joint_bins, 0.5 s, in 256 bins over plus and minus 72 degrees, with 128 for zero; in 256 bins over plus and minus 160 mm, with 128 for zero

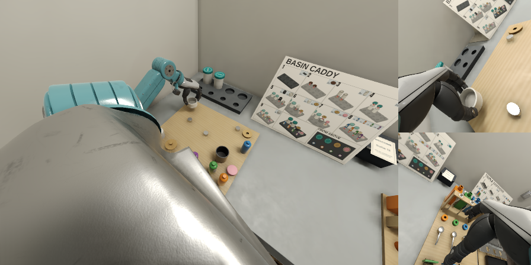R joints 26 57 0 124 53 -91 27, 461 -371 202, 1 0 -100, 100 0 1, 96, tips 15 -12 123, 21 106 124, 4 106 125. L joints -10 37 39 113 53 -80 -14, 369 507 74, 0 1 -100, -100 1 0, 47, tips 15 -15 124, 21 -77 125, 4 -76 125. Torso joints 314. Base. Camera 106 59 538, 32 47 -82, 83 -56 0

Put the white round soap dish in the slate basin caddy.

128 128 128 128 128 128 128 255 128 128 128 128 128 128 128 128 128 169 142 93 115 121 120 148 85 128 128 128 128 128 128 128 128 128 128 128 128 128
